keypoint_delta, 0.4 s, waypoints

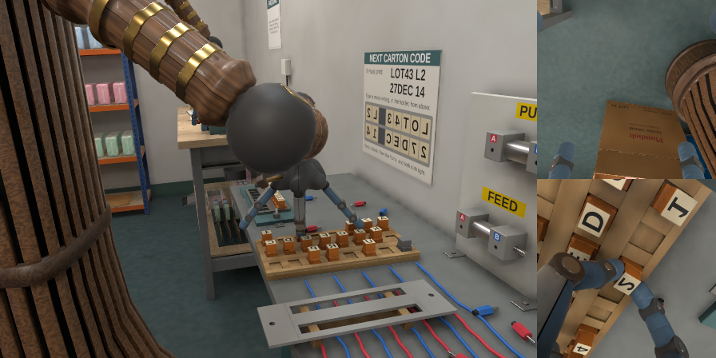R 58 404 893, 0 100 0, 11 0 99, 15, tips 0 -17 179, 138 0 164, -1 18 179, -139 0 164. L -213 248 1605, 0 100 0, 93 0 -37, 195, tips 0 110 179, 110 0 179, 0 -110 179, -110 0 179. Base. Camera 1271, -1 30 96, 100 5 0

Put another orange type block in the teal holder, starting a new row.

R495452511499501515499501485t500512494i487500509m501481490r510500506 L500500500 B500500500
